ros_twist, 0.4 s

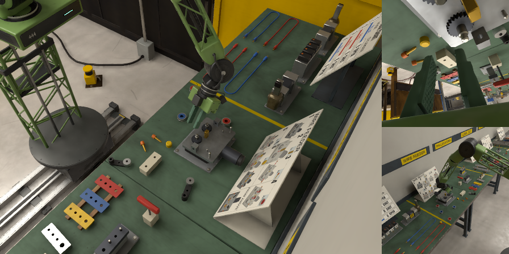R 929 -33 112, -12 -52 -84, 94 -34 8, 27. Base. Camera 1310 -700 1040, -32 55 -77, 86 51 1

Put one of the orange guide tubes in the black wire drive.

twist: {linear: {x: -0.070, y: -0.022, z: -0.013}, angular: {x: 0.38, y: -0.25, z: -0.54}}
gripper: {position: 0.027}
cmd_vel: {linear: {x: 0.000, y: 0.000}, angular: {z: 0.000}}
